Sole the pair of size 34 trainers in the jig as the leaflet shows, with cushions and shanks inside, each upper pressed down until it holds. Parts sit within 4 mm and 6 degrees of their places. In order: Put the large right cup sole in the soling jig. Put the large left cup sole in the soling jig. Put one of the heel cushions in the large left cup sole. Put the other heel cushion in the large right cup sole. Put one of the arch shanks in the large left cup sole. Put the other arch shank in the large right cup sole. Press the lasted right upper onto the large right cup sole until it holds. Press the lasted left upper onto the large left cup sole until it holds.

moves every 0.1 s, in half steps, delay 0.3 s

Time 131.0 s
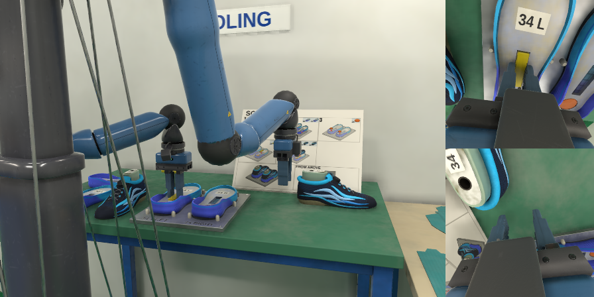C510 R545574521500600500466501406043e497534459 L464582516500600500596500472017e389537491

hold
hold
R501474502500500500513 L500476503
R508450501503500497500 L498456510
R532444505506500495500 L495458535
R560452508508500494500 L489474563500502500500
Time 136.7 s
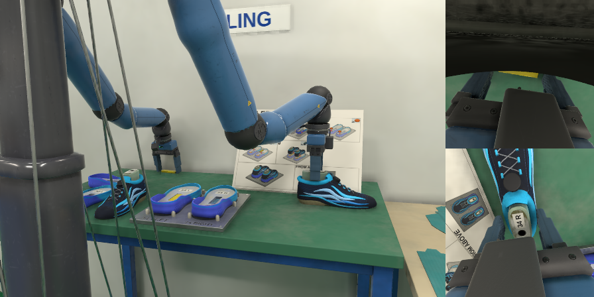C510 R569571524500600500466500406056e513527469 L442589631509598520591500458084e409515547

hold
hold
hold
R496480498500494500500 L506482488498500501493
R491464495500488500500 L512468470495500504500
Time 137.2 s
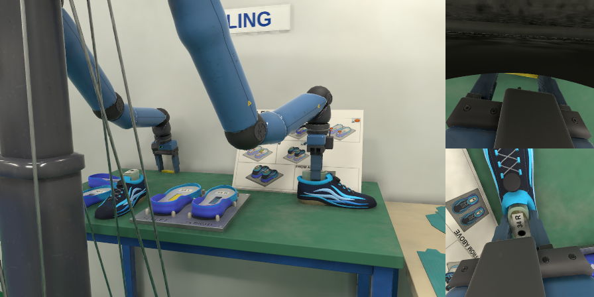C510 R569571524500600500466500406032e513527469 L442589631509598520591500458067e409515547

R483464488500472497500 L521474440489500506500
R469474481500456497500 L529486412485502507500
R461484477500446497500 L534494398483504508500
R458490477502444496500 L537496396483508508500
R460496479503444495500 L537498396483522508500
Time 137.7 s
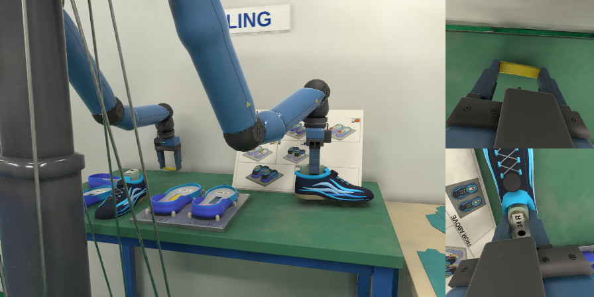C510 R566566523500600500482500402032e512528469 L446584622506599514591500458067e410518542

R462500479502446496500 L536498399485538507500
R468516482497454500500 L538498400491550505500
R475534484494466502500 L538498400496554501500
R487540490494482502500 L538498400497554500500
R493538495498494501500 L537502406500554500500
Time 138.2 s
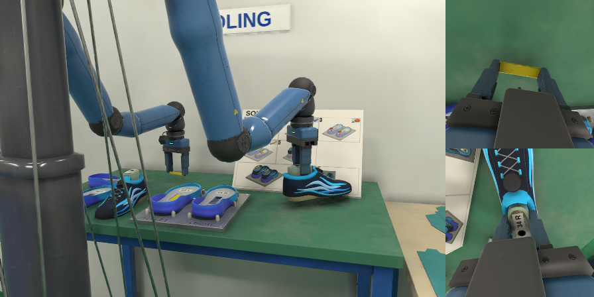C510 R555565517502600503534502406032e503533461 L456583595500600501580501440067e412526529

R497522500 L529522425500544500500
L523544448497530500500
L514554476497514500500
L506550495500504500500
L503536500
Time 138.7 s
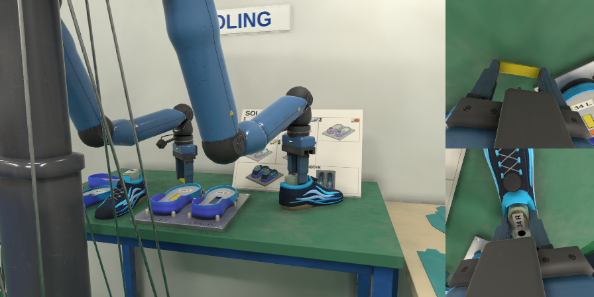C510 R553571515501600500544500410032e500533459 L465585570500600501544501410067e410531514

L500530500498500501504
L500530500
hold
hold
hold
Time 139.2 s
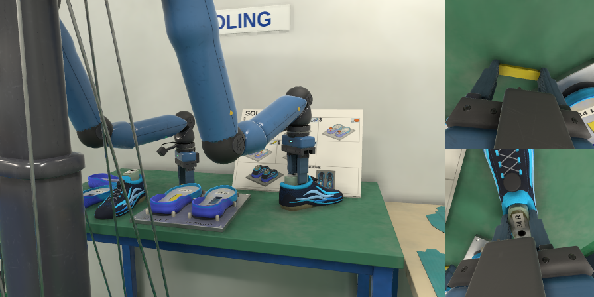C510 R553571515501600500545500410032e500533459 L466590569500600500540500409067e410531513

R496518501 L500526500
R496506501e492486493 L500514500e496486495
R496488501e492468493 L500494500e496468495
R498464501e499458498 L500470500e499458498
R500444500e503456503 L500450500e500458500
R499444498e501456502 L499450498e500458500
R497452497e500458500 L497456497e500458500
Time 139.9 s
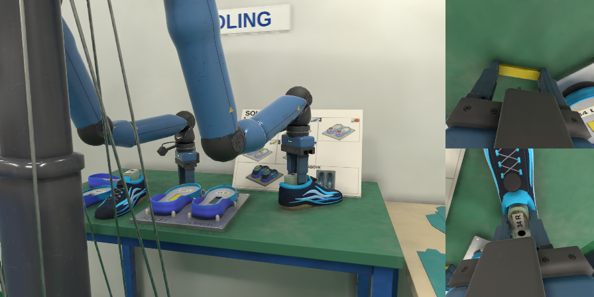C510 R552571515500600500545500411032e499531458 L466590569500600500540500408067e410529513

R499458498e499458498 L499460498e500458500
R501462502e499458498 L501464502e500458500
R501470502e499460498 L501474502e500458500
hold
hold
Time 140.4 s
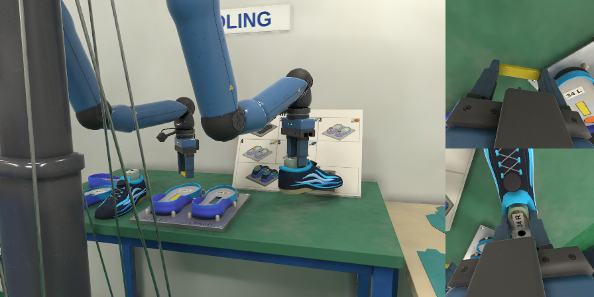C510 R552558515500600500545500411032e500519458 L466577568500600500541500409067e410517513

hold
hold
L497498500
L500498497
L510496477
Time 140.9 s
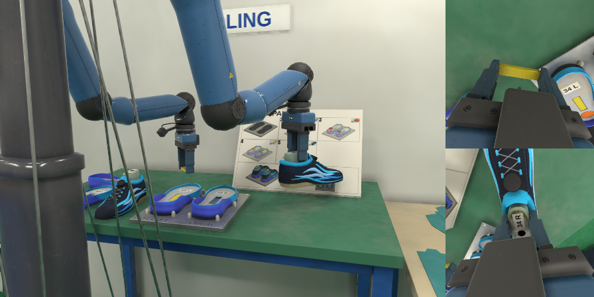C510 R553555515500600500545500411032e500514458 L467574569500600500541500409067e410512513

L518494452
L526494427
L532494410
L537494403500506497500
L537496403499516496500
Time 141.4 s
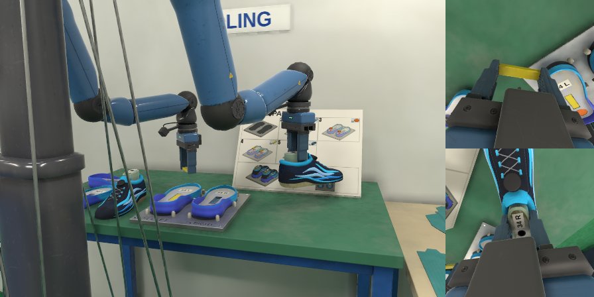C510 R553554515500600500545500411032e500514458 L470573562499600500541500409067e409513510

L539496405499532493500
L541496405500544487500
L541496405502552483500
L541498405505554481500
L540500409505550481500
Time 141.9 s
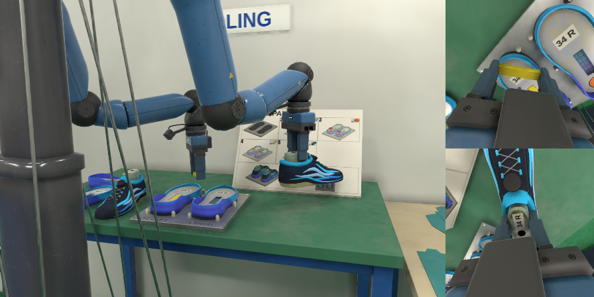C510 R553554515500600500545500411032e500514458 L480572536504600501524500403067e407515501

L537506419506546482500
L528520439504536486500
L519530459502524490500
L511530478501512494500
L502524490500506497500
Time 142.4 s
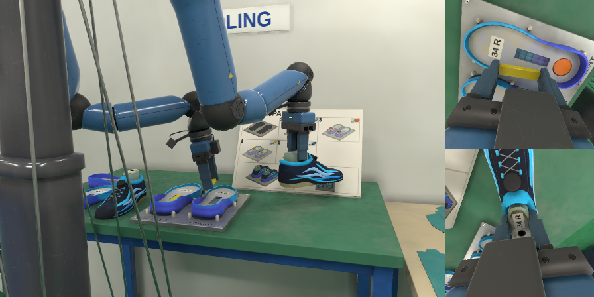C510 R552554515500600500545500411032e500514458 L491573512520598501479505402067e402516494

L500512497502502499500
hold
hold
R503480500500486497500 L495478509500498510500
R507464499502472496500 L491458520499496521500
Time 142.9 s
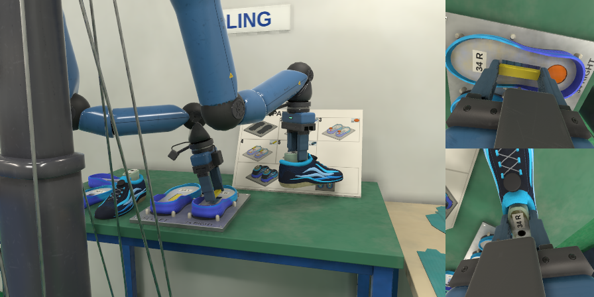C510 R553554515500600500545500411032e500514458 L493579507523597500470507405067e401516494

R510448500507462492500 L490464526498496530500
R513444500508456488500 L489480527501496533500
R511450501508462488500 L491490518502496522500
R508464501507472489500 L495494507
R502480499
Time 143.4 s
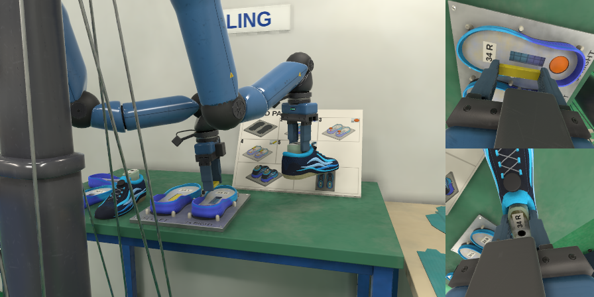C510 R554546515503600503564500423032e500514458 L492573512507600500472502404067e407515495

R499490498500496497500
L499500498
R500496500502500499500
R500498500 B500499500
B496494499
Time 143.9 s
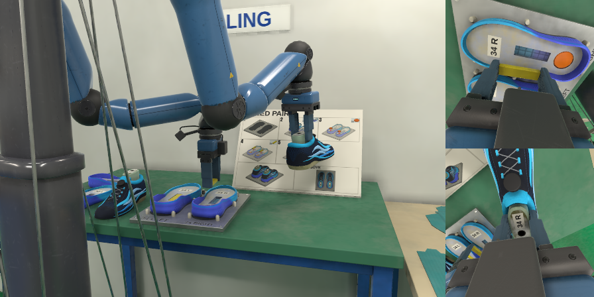C510 R556540515508599507577499436032e500514458 L491572513500600501473501404067e412514496

B489486498
B484480498
B482478498
B485481498
B491488499
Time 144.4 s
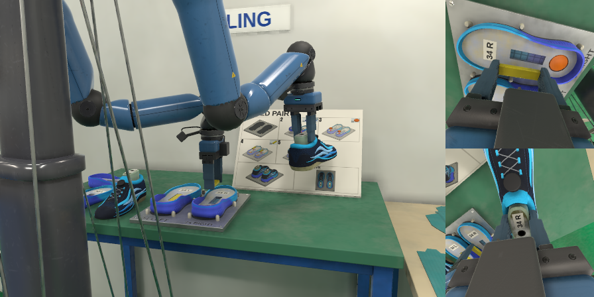C510 R558541512508599507576498435032e502514455 L493572510501600500473500404067e414514493

R496496508502500499500
L493502514497500500500
hold
hold
L502496493
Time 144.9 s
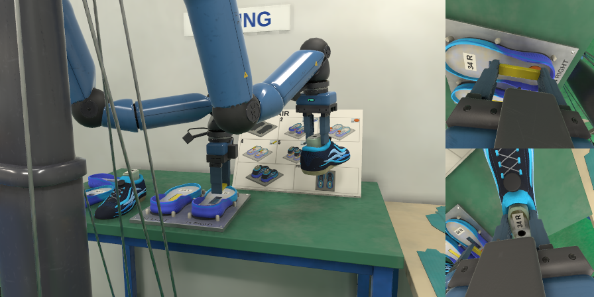C510 R563541500508599508576500435032e506514445 L497572499500600501472501404067e418514484

hold
hold
hold
hold
L497500505501500502500
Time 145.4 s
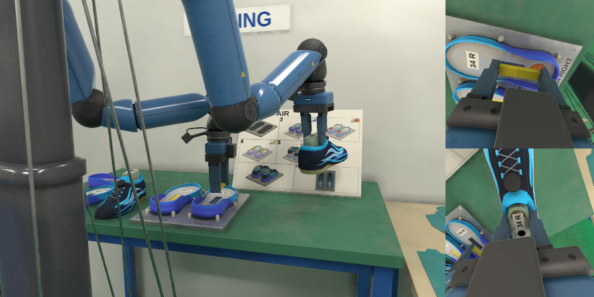C510 R562541502508599508576499435032e505514445 L497572501500600500472500404067e418514484

L495500509505500512500
L492502512509500521500
L490508516514502530500
L489514522515502534500
L489520522514500530500
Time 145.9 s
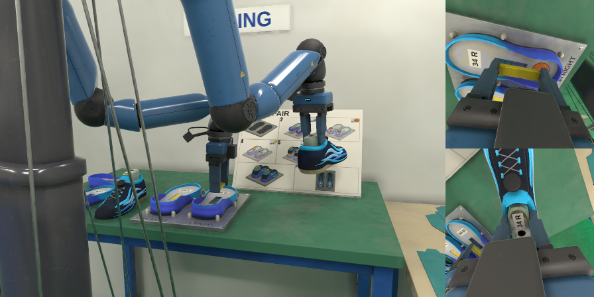C510 R561541503508599508576499435032e506514445 L496572502497600502472501404067e420513485

L490524516511500522500
L492522512506502513500
L495516507504502507500
L497508503
hold
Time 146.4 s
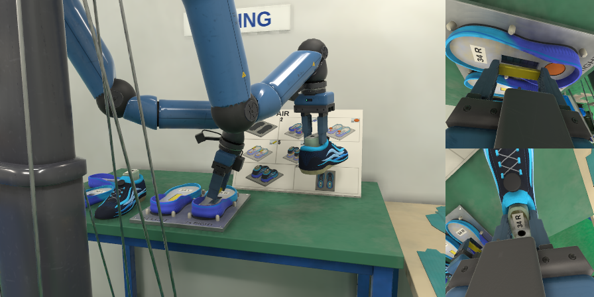C510 R562541502508599508576499435032e506514445 L494577507470594514471505404067e433508486

hold
L499500498
hold
hold
hold
R499496498 L497498497
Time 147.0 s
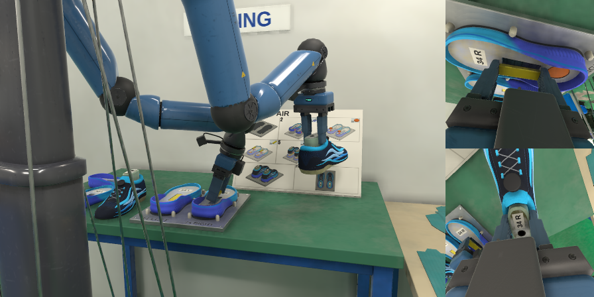C510 R562541502508599508576499435032e506514445 L493579508467593515470505405067e435507486

hold
hold
L500500500
hold
L500500500
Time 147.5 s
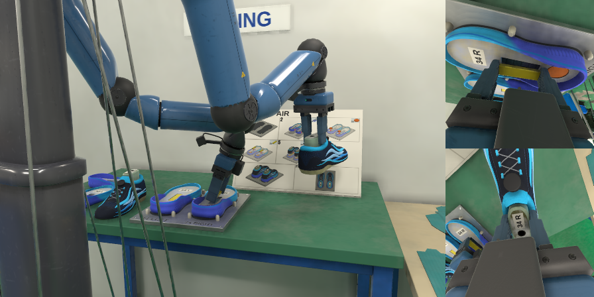C510 R562541502508599508576499435032e505514445 L493579507467593515470505405067e435507486

L500502500502498499500
L502506499
L500508500502500499500
L499504498
L497504497
L499504496497500503500
L497502497490500503500
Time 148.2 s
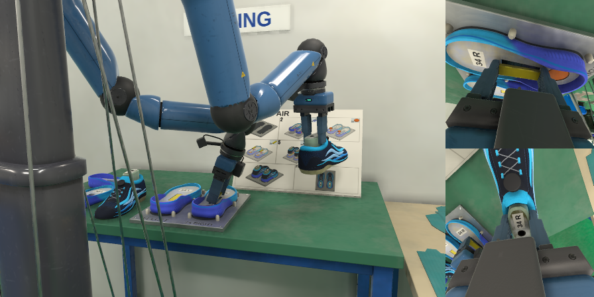C510 R562541502508599508576499435032e505514445 L493580507467593516471506405067e436507486

L499500498488500502500
L499500498494500502500
L500498500498500501500
hold
hold
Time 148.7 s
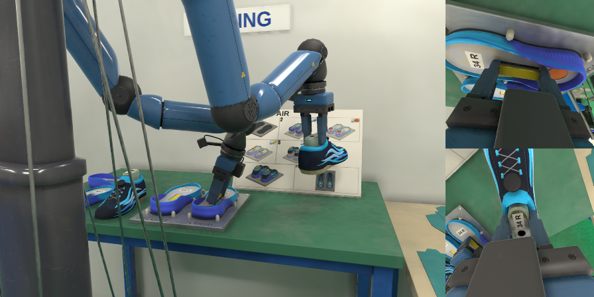C510 R562541502508599508576499435032e505514445 L493581507466593511470500404067e437506487

L499500498500500500510
L499500498500500500508
hold
hold
hold
hold
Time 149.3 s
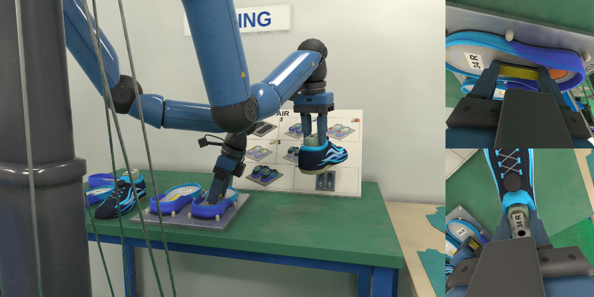C510 R562541502508599508576499435032e505514445 L493581507465593510471499404073e437506487

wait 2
R472500497502496499500 L491478505497504497500
R442504496500490500500 L479456509493512495500
R417508493500486500500 L456454516488526489500
R404510493500486500500 L434460523483540483500
R396512492498484501500 L420464529479548478500
R391512493498482504500 L416468533481554477500
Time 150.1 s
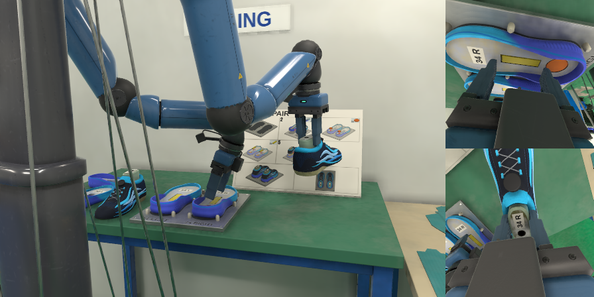C510 R558542502508599508577499437032e502515443 L492578508467594509468498405075e433508487

R390514492498482504500 L414470534485556476500
R391514491497482503500 L414472534488556476500
R393514489495482504500 L411476534492560484500
R393514492495482504500 L407482535495562491500
R396514492495484504500 L404486537499562496500
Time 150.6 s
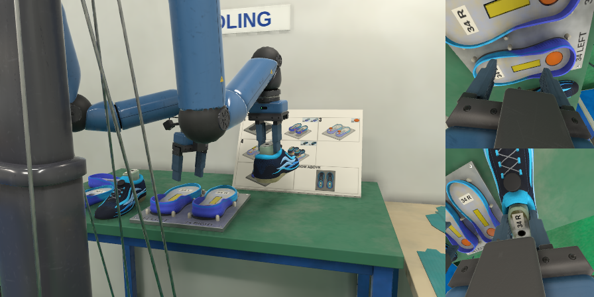C510 R528546500504600507587500451032e490517430 L471567516491600503428495431075e403517483

R401514493495484504500 L402490539500562500500
R418518492496486501500 L402494539501562502500
R439524495497490500500 L405498536501562502500
R463526496498494501500 L420500529501552502500
R483522498 L441502523501538502500
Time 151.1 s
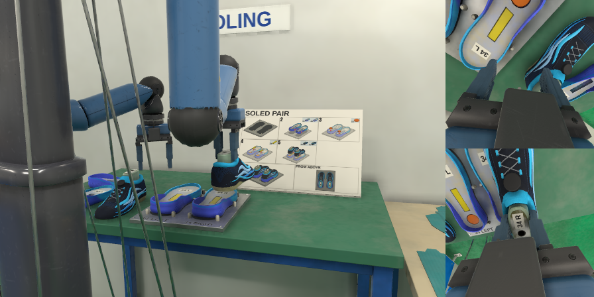C510 R499551497501600502594500466032e488517421 L446562526501600499402501482075e387517473

R496514501 L467502514501522502500
hold
hold
R500496500
hold
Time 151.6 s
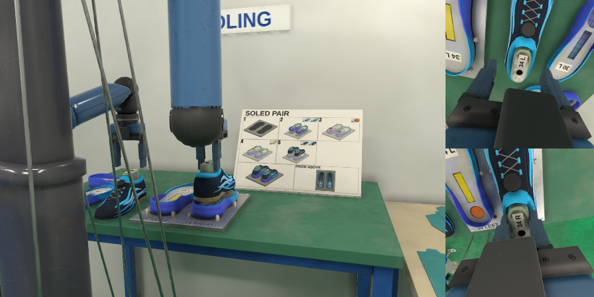C510 R490557496501600500596499471032e488517419 L427562533500600500403501523075e385516466

hold
hold
R500494500
hold
R500496500
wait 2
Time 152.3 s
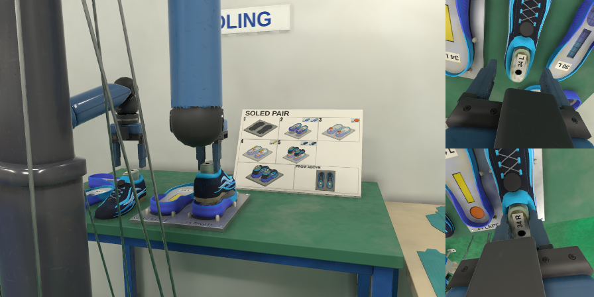C510 R490557496501600500596499471032e488517418 L427562533500600500403500523075e385516466

R500506500503498500500 L497522500500500500481
R500516500 L498544501
R502518499 L498542501
R500518500 L500528500
R500520500 L499514498
R499522498
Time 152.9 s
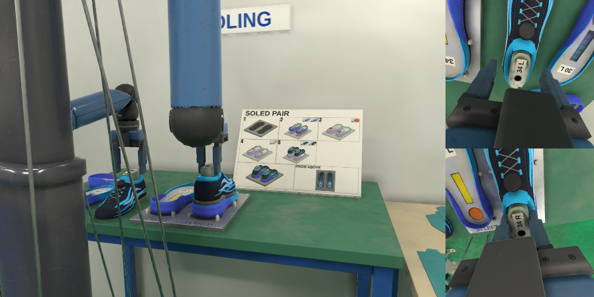C510 R490560496500600500596500471032e488517418 L427568533500600500403500523074e385516465

R500526497
R500534497 L501500502
R500536497 L503502503
hold
hold
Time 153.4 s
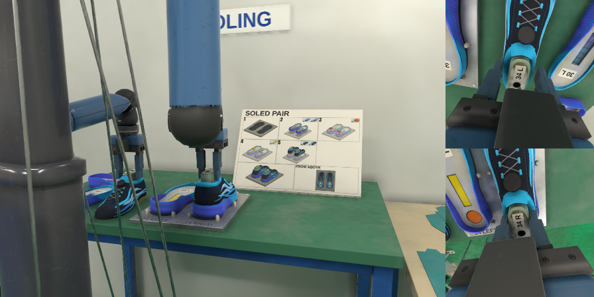C510 R490563496501600501596500471032e488516417 L426571532500600500403500523056e385515465

hold
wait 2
L504500507
L505498509
L505498509
hold
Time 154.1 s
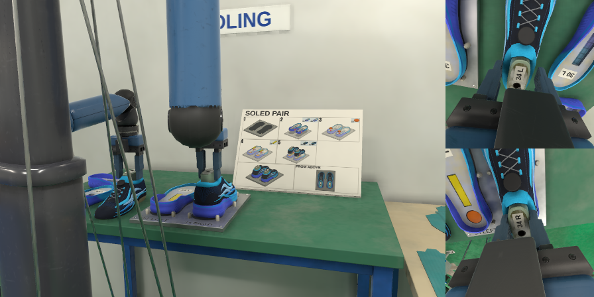C510 R490563496501600501596500471032e488517417 L427571532500600500403500523056e385516465

hold
hold
R502518499
R502502499
R502494499
R500486497
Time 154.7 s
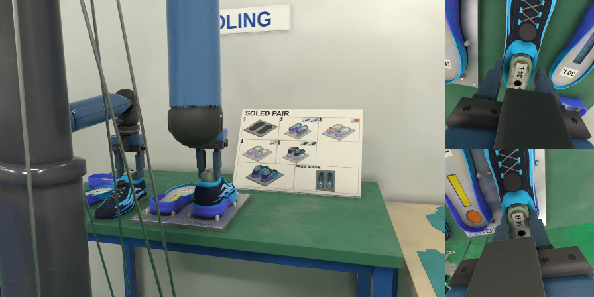C510 R490563496501600501596500471032e488517417 L427571533500600500403500523056e386516466

hold
hold
hold
hold
R500496503 L500502500
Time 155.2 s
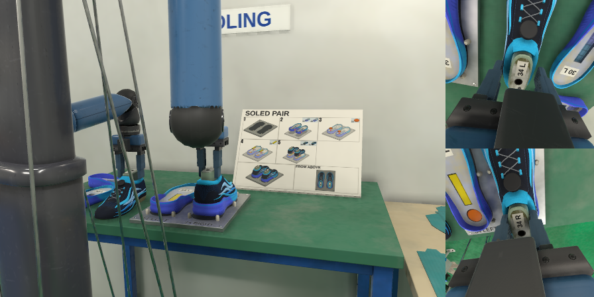C510 R490562496500600500596500471032e488517417 L427571534500600500403500523056e386516466

hold
R498502501
R497508500
hold
hold
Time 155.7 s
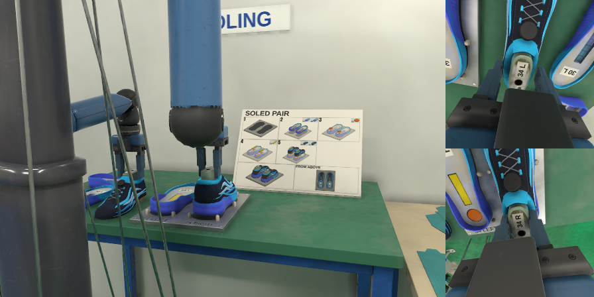C510 R490561496500600500596500471032e488517417 L427571534500600500403500523056e385516466

hold
hold
R500500500500500500522 L500500500500500500464
hold
hold
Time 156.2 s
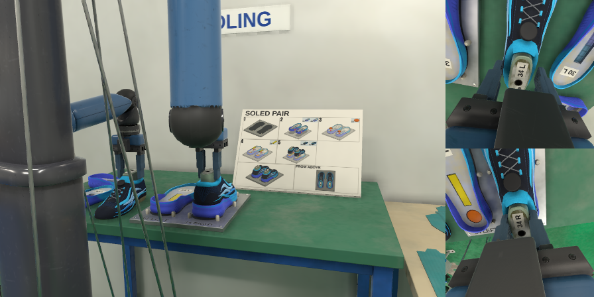C510 R490563496500600501596500471032e488517417 L427571534500600500403500523056e385516466

hold
hold
hold
hold
hold
